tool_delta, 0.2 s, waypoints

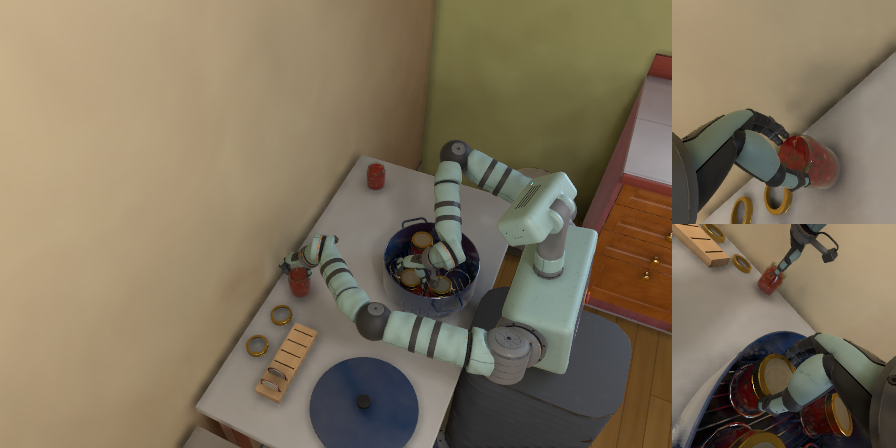R 162 1404 985, 0 100 1, -83 -1 56, 58, tips 13 4 105, 17 75 105, 2 75 105. L -174 1411 1019, -1 100 0, 93 0 -38, 52, tips 13 -5 105, 18 -69 105, 3 -69 105. Base. Camera 2345, -3 76 65, 100 4 0

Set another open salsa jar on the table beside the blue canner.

R500500500500500500485t502525497i499482499m501491499 L506530483500500512485t501475497i499518497m500510498 B500500500
